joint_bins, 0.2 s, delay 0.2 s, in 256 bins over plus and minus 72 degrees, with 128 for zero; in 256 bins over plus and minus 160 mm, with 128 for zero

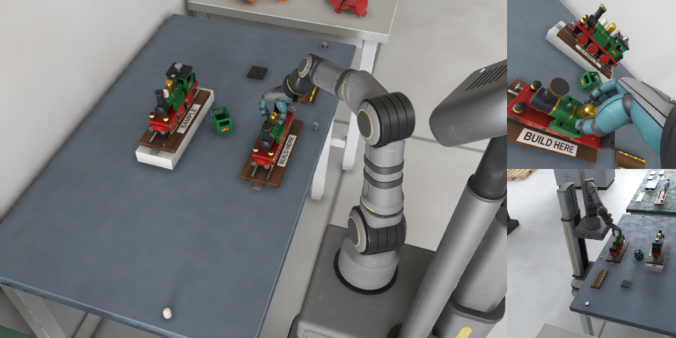R joints 59 6 7 108 31 40 -56, 380 -298 136, -2 0 -100, 96 -27 -2, 28, tips 13 19 104, 20 59 105, 5 59 105. Torso joints 465. Base. Camera 92 698 1061, 22 -64 -74, -95 -32 -1

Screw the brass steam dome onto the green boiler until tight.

128 145 132 105 118 155 104 87 128 128 128 128 128 128 128 128 128 128 128 128 128
